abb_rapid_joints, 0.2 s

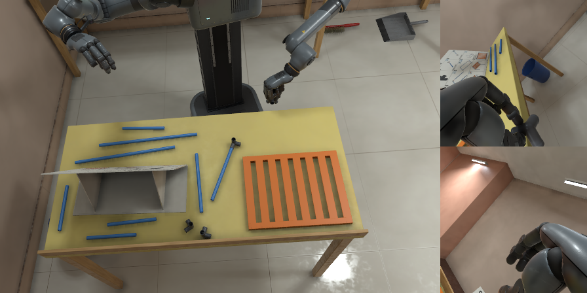R joints -35 55 72 126 126 -58 -29, 396 -444 1223, 62 35 -70, 61 35 71, 31, tips 17 23 123, 26 71 125, 6 71 124, -13 40 67. L joints 13 77 -52 139 64 -29 -43, 375 110 824, 31 -14 -94, 7 99 -13, 2, tips 17 -32 123, 24 -57 124, 6 -45 63, -14 -43 56. Torso joints 652. Base. Camera 1243 -258 2051, -50 7 -86, 25 97 -6
T_ROB_R: MoveAbsJ [-35.2,55.3,72.0,125.8,125.9,-58.1,-29.1], vmax, fine, tool0;
T_ROB_R: g_MoveTo 31.1;
T_ROB_R: Set_thumb [16.9,23.2,123.2];
T_ROB_R: Set_index [25.7,70.9,124.9];
T_ROB_R: Set_middle [5.6,70.7,124.3];
T_ROB_R: Set_ring [-13.1,40.4,67.1];
T_ROB_L: MoveAbsJ [12.7,77.2,-52.1,139.2,64.2,-29.1,-42.7], vmax, fine, tool0;
T_ROB_L: g_MoveTo 1.8;
T_ROB_L: Set_thumb [16.6,-32.2,122.6];
T_ROB_L: Set_index [24.4,-56.5,124.4];
T_ROB_L: Set_middle [5.6,-44.6,63.2];
T_ROB_L: Set_ring [-13.6,-43.0,56.1];
Set_torso [652.2];
Set_base [0.0,0.0,0.0];

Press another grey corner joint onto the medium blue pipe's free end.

T_ROB_R: g_MoveTo 31.2;
T_ROB_R: Set_thumb [17.0,23.8,123.3];
T_ROB_R: Set_index [25.6,71.0,124.9];
T_ROB_R: Set_ring [-13.1,40.4,67.2];
T_ROB_L: MoveAbsJ [13.2,75.6,-51.2,135.9,62.7,-22.6,-47.6], vmax, fine, tool0;
T_ROB_L: g_MoveTo 0.0;
T_ROB_L: Set_thumb [19.9,-46.2,118.4];
T_ROB_L: Set_index [23.5,-42.8,118.9];
T_ROB_L: Set_middle [5.6,-44.6,63.1];
T_ROB_L: Set_ring [-13.4,-42.6,56.4];
